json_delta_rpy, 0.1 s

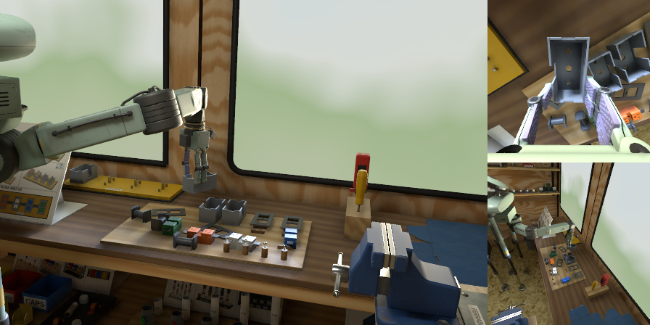R 785 -117 125, -1 0 -100, -21 -98 0, 53. Base. Camera -356 -970 529, 84 49 -24, 52 -86 4

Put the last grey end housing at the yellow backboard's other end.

{"arm": {"position": {"x": 6.1, "y": 21.6, "z": 0.0}, "rotation": {"roll": 0.1, "pitch": -0.2, "yaw": 3.3}, "grip": 0.37}}
